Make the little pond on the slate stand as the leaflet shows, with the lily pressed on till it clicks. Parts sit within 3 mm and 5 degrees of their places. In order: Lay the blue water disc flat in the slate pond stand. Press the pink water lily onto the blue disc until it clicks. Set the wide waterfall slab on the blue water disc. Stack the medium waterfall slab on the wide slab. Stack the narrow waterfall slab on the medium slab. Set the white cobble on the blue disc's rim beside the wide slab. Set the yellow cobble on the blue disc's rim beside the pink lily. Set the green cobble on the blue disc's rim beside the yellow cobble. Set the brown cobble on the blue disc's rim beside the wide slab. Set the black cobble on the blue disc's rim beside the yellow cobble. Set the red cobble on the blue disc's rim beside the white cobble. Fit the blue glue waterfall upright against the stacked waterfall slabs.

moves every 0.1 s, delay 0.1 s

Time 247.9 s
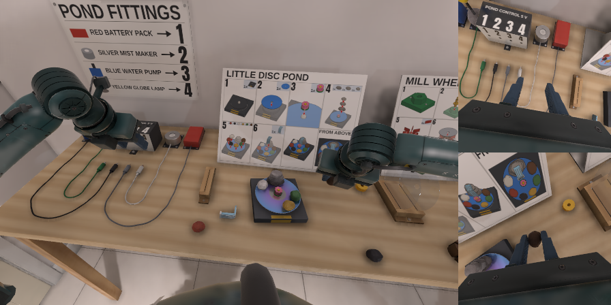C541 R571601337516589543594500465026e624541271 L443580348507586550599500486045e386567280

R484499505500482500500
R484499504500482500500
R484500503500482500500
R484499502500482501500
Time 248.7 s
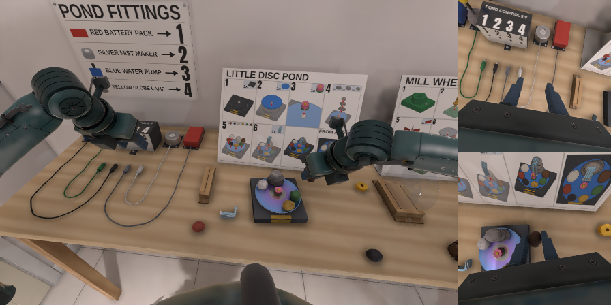C541 R557601339491589545598500520026e623540272 L443580348507586550599500486045e386567280

R483500497500482500500
R483500497500482500500
R484500497500482500500
R485499497500483500500
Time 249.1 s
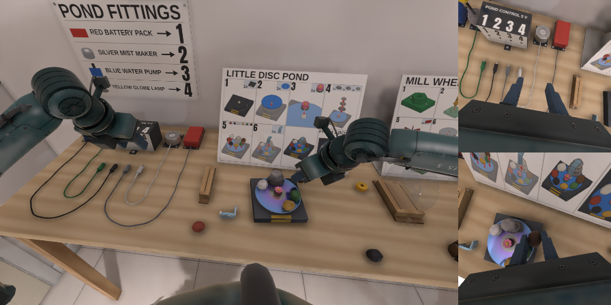C541 R549601338479589540588500547026e622540273 L443580348507586550599500486045e386567280

R488499497500487500500
R492500498500491500500
R496500499
hold
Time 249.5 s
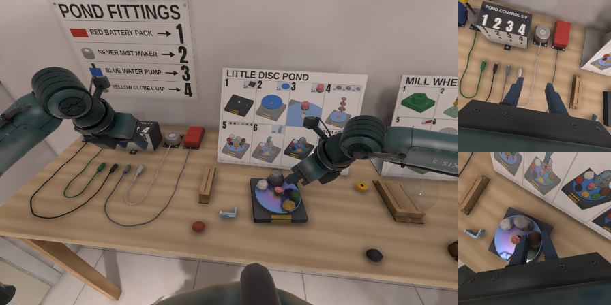C541 R545601337472589536579500561026e621540274 L443580348507586550599500486045e386567280

hold
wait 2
R500508500500499500500
R500515500500498500500
R500515501
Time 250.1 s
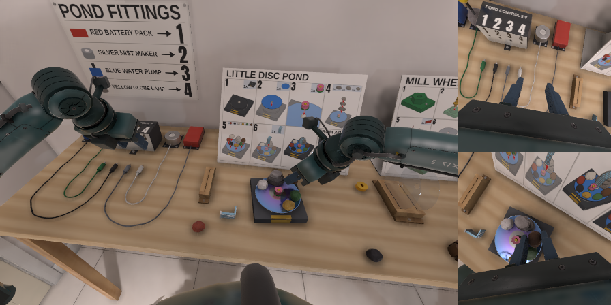C541 R545602337472589536579500562026e621541274 L443580348507586550599500486045e386567280

R501510501
R500506500e499499501
R500502500500500500510
R500499500500500500508
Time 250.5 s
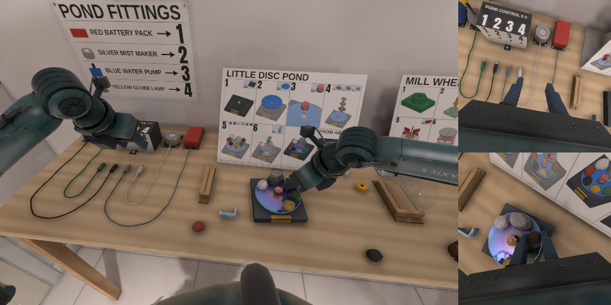C541 R545607337472589535578500563026e621543274 L443580348507586550599500486045e386567280

hold
hold
hold
hold
R500488500
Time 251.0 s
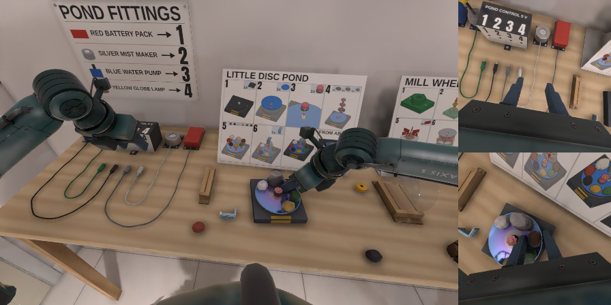C541 R545607337472589535578500563034e621543275 L443581348507586550599500486045e386567280

R502475499500499500500
R508472490500495500500
R515477480500490500506
R523486472500485500500
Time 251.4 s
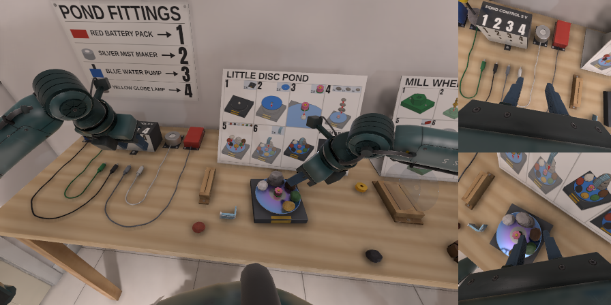C541 R547598334470589534574500567034e623540272 L443581348507586550599500486045e386567280

R529495466500482499500
R530500463500481499500
R530501463499481500500
R531501463499481500500
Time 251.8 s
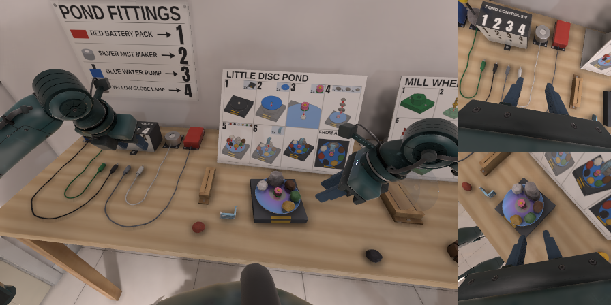C541 R559595319463589525554499584037e632539255 L443581348507586550599500486045e386567280

R531501462500481499500
R531501462500480499500
R531503463499481499500
R529511466499482499500
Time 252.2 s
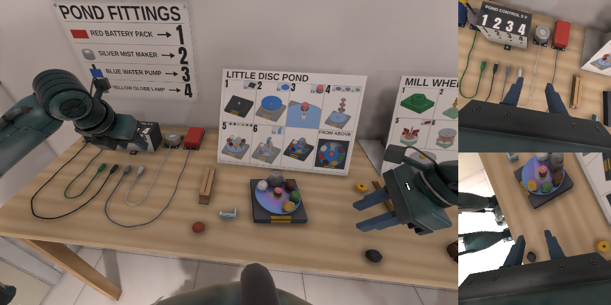C541 R573595302457589513528499596040e637540234 L443581348507586550599500486045e386567280

R525520471499484499500
R516525482499490500500
R506524493
R502515498
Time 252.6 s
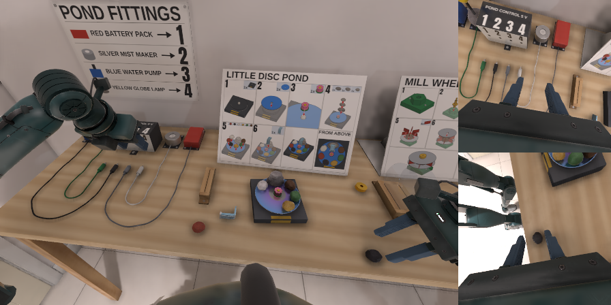C541 R582604292456590504509500600040e638541223 L443581348507586550599500486045e386567280

R500505499500500499500
R500500500
hold
hold
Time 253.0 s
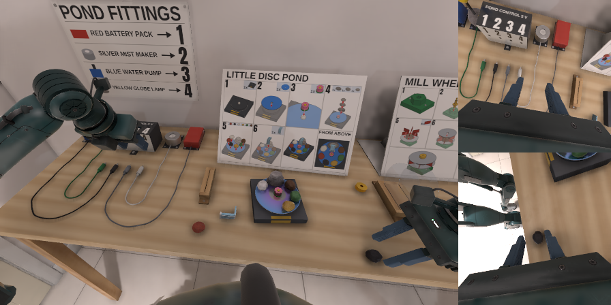C541 R582606292456590504509500600040e638541223 L443581348507586550599500486045e386567280

hold
R500511502
R500522503500499500500
R500524502
R500519502
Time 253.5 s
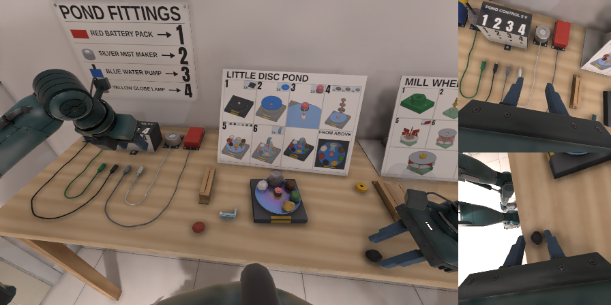C541 R582611292456590504508500600040e638542225 L443581348507586550599500486045e386567280

R500511500
hold
hold
R500500500500500500460
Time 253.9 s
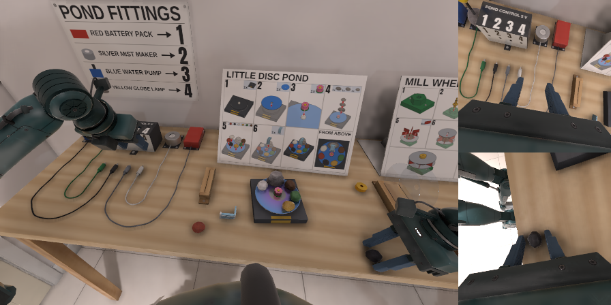C541 R582616293456590504508500600040e638543227 L443581348507586550599500486045e386567280

hold
hold
hold
hold
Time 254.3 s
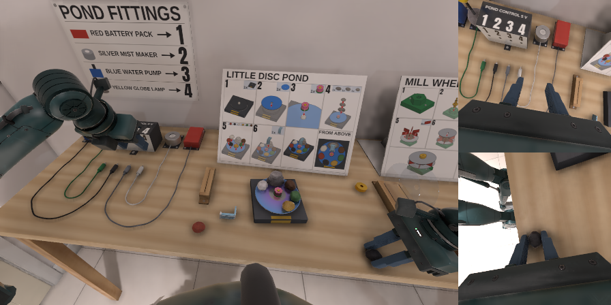C541 R582616293456590504508500600027e638543227 L443581348507586550599500486045e386567280

hold
R500487501
R498474502
R488465506500503500500
R476463512500506500500
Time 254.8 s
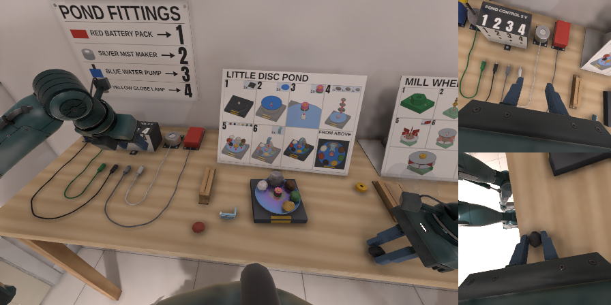C541 R581611293456590504508500600026e638542226 L443581348507586550599500486045e386567280

R464474519500510500500
R455488524500512501500e496497541 Le500500501
R450495526500513501500
R451498526500514501500
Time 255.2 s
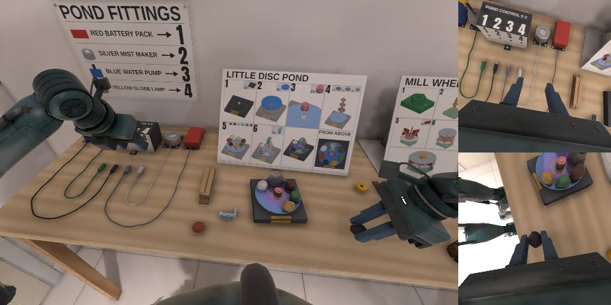C541 R567599301457590509522500598026e637541237 L443581348507586550599500486045e386567280

R450500526500514501500
R451500526501513501500
R452500526501513500500e472496553
R455501524500513500500e470496549
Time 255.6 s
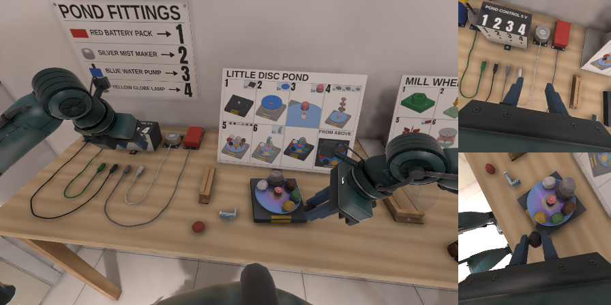C541 R545599312460590518541500591026e630540261 L443580348507586550599500487045e386567280

R466504518500510501500e475501535
R479508511500506501500e483503521
R492506505
R498502502501501500500
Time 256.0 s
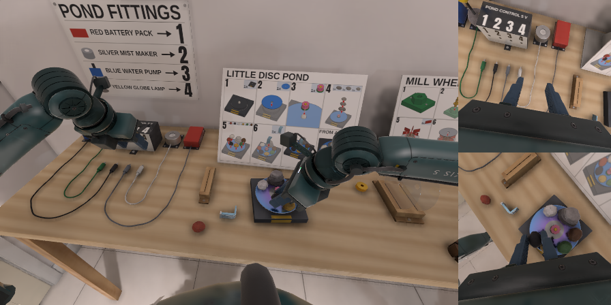C541 R530600320463590523553500585026e619540277 L443580348507586550599500486045e386567280

hold
hold
hold
R501508501
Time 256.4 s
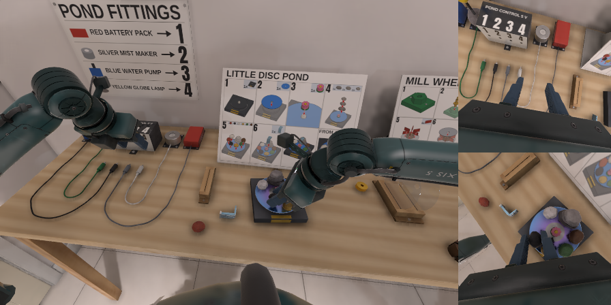C541 R530601320463590524554500584026e618540277 L443580348507586550599500486045e386567280

R501515501500499500500
R501515501
R500510501
R500506500
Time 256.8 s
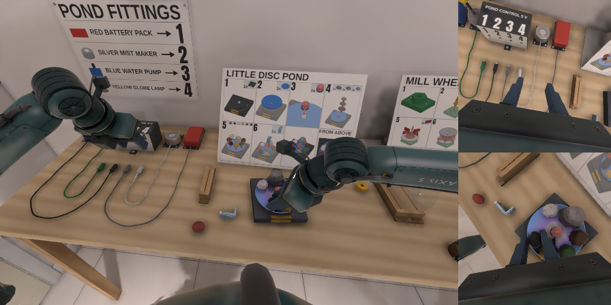C541 R530606321463590524553500585026e618542277 L443580348507586550599500486045e386567280

R500502499500500500510
R500500500500500500508
R500500500
hold
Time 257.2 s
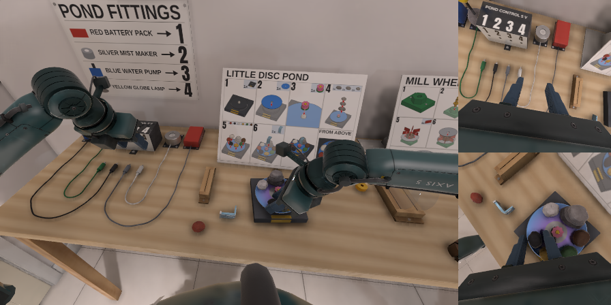C541 R530607321463590524553500585034e618543277 L443580348507586550599500486045e386567280

hold
hold
R500489500
R499478500
R491473498500496500500
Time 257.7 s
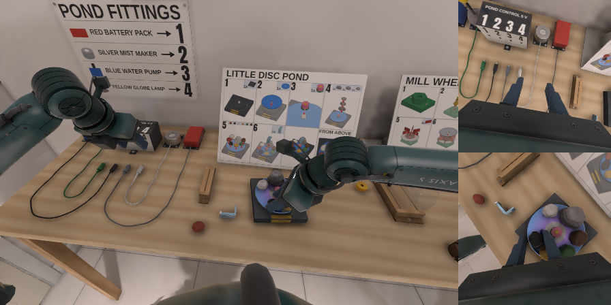C541 R530604321463590524553500585034e618542277 L443580348507586550599500486045e386567280

R482475496500492500506
R470484494500488500500
R462495492500485501500e477497522
R458500491500483501500e472499524
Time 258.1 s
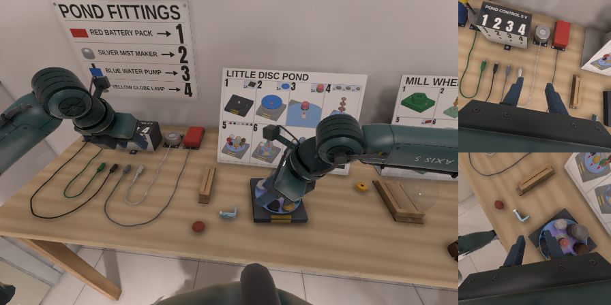C541 R520595319460590518541500591040e614538282 L443580348507586550599500486045e386567280

R458500491500482501500
R458500491500482501500
R459500491500483501500
R459500491500483501500
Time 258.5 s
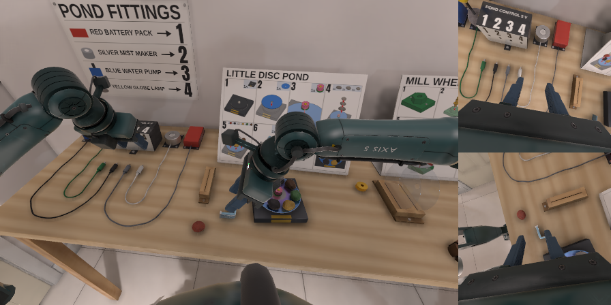C541 R502595315455589507515500599040e601539292 L443580348507586550599500486045e386567280

R460502491500483502500
R464511492500485502500
R471521494501488501500
R483524496501493500500
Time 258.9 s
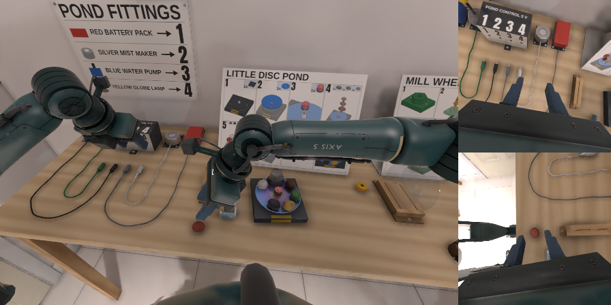C541 R485599311453588495491500600040e586542299 L443580348507586550599500487045e386567280

R493521498500497500500
R499512500
hold
R500500500
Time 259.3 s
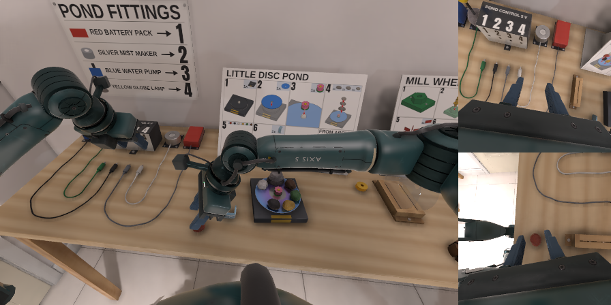C541 R482606310454588493486500599040e581548300 L443580348507586550599500486045e386567280

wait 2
R501511499500499500500
R502522498500498500500
R502524499500498500500
R501519499e499508499
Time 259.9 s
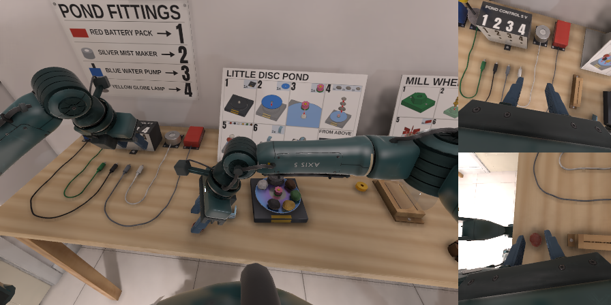C541 R482610310454588493485500599040e581550300 L443580348507586550599500486045e386567280

R500510499e499502500
R500503500
hold
R500500500500500500460
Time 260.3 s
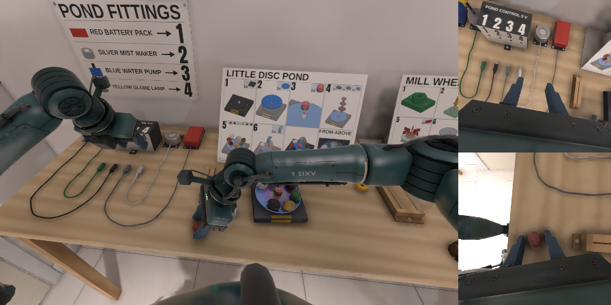C541 R483616310454588492484500599040e581552300 L443580348507586550599500486045e386567280

hold
hold
hold
hold
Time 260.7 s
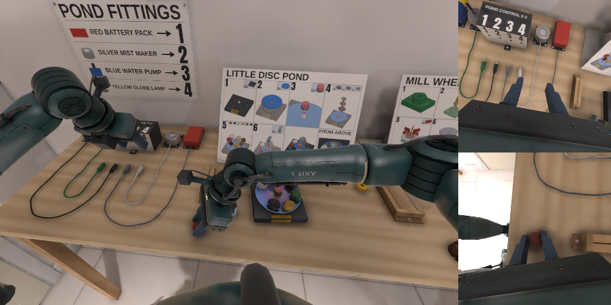C541 R483616310454588492484500599026e581552300 L443580348507586550599500486045e386567280

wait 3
R501488501
R502477501500502500500
R507476503500508500500
R512482506500513500500
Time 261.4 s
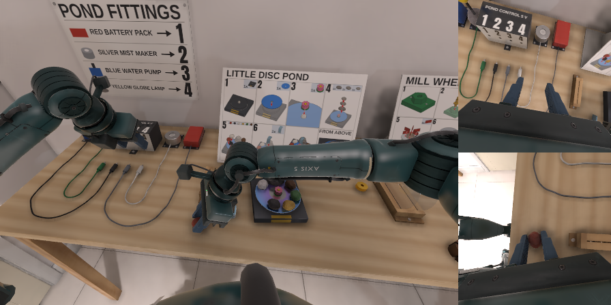C541 R483611310454588493485500599026e582550300 L443580348507586550599500486045e386567280

R516489509500517501500
R517495509500518500500
R518497508500518500500
R518498508500518500500
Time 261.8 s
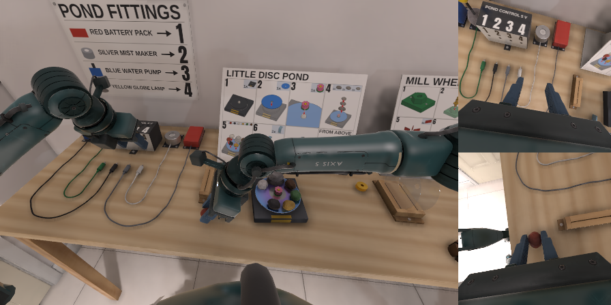C541 R489605313453588504509500600026e589545298 L443580348507586550599500486045e386567280

R518498509500518500500
R517498509500519500500
R518498509500519500500e510494495
R518498508500518499500
